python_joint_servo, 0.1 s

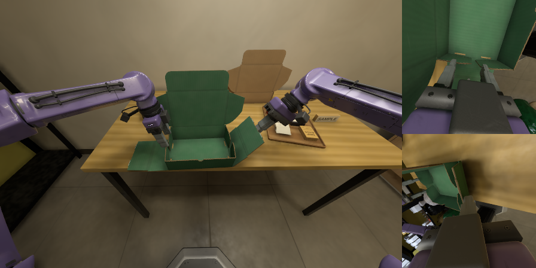R joints 142 54 45 93 -5 -89 48, 509 -224 120, 0 57 -82, 1 -82 -57, 0. L joints 132 37 59 95 -24 -91 -16, 509 131 84, 1 -18 -98, -100 -1 -1, 59. Torso joints 493. Base. Head -1 43. Camera 129 -2 455, 73 -1 -68, -2 -100 0
right.servo_j([2.470, 0.950, 0.783, 1.622, -0.084, -1.547, 0.833])
right.gripper.move(0.000)
left.servo_j([2.300, 0.641, 1.026, 1.658, -0.419, -1.595, -0.280])
left.gripper.move(0.059)
torso.move(0.493)
base.move(0.000, 0.000, 0.000)
head.move(-0.018, 0.754)

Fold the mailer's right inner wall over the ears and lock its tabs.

right.servo_j([2.518, 0.936, 0.752, 1.684, -0.246, -1.456, 0.850])
right.gripper.move(0.040)
left.servo_j([2.277, 0.630, 1.017, 1.646, -0.426, -1.590, -0.288])
left.gripper.move(0.060)
torso.move(0.492)
